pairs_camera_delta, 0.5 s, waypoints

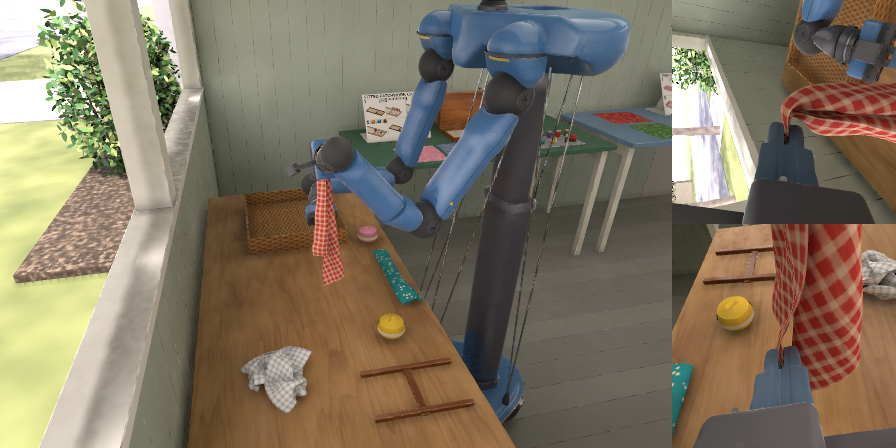R -21 46 1430, 27 81 -52, -95 13 -29, 2. L -57 -159 1219, -26 -3 96, 15 99 7, 2. Base. Camera 929, -2 -88 -48

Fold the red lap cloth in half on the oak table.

R: position x=-7 y=-40 z=+29 rotation rx=+7.5 ry=+0.4 rz=+12.7 grip=+2 | L: position x=+10 y=+14 z=+1 rotation rx=-2.0 ry=-11.5 rz=-7.2 grip=+2 | base forward=+0 left=+0 turn_left=+0.0
